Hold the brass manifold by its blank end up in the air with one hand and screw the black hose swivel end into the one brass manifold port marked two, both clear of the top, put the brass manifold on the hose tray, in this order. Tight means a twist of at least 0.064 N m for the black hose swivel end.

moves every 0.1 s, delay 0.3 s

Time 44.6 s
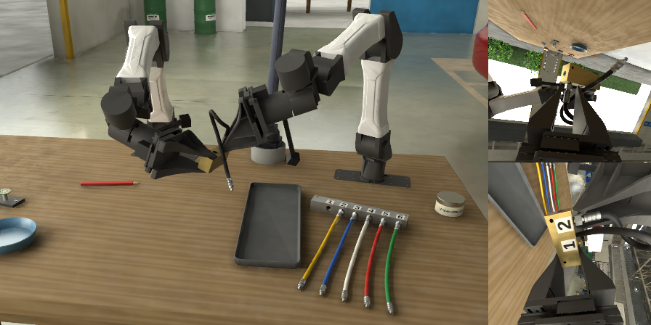C523 R486600477586530459532405499030 L487595489406534494509506401025

L505500495518436499500
L505498496517440498500
L505498497514447498500
L504500498511459498500
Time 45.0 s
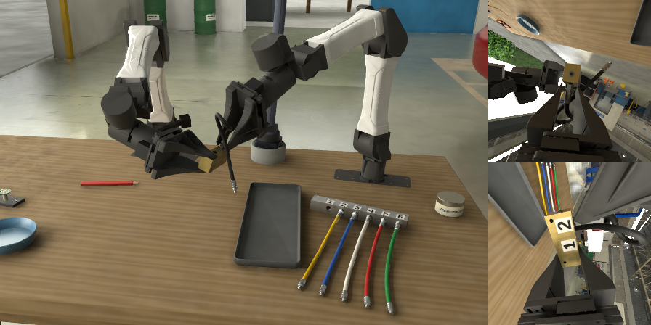C523 R486600477586530459532405499030 L487595488438545436578527443025

L504501498507471498484
L504502498503487498500
L503502498499501498500
L499501498493519500496
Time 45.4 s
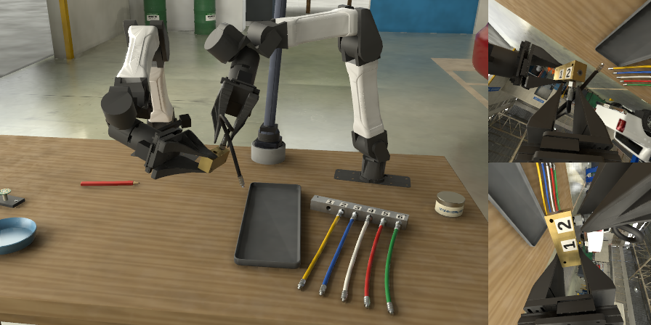C523 R486600477586530459532405499030 L488594488484560421595532505025

L498501499489534501500
L497501499485547501500
L497501500482556501500
L497502501481561502500
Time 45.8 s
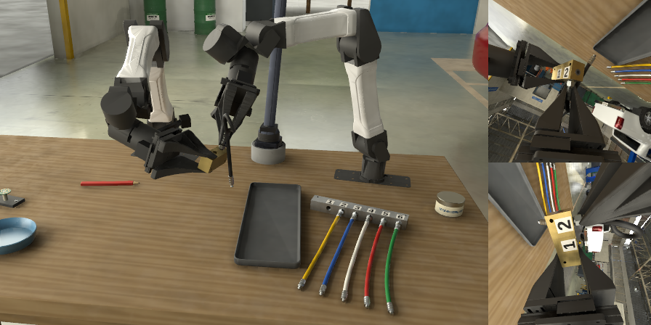C523 R486600477586530459532405499030 L489594488478557421595531496011

L498502502480561502500
L498502503480561502500
L499502504481560501500
L500502504483556501500
